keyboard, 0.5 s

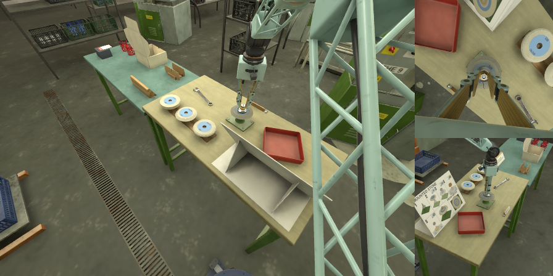R 198 583 729, 0 100 0, -99 0 16, 28. Camera 725, 0 77 64, 100 0 0

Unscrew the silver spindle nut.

> w1 e45
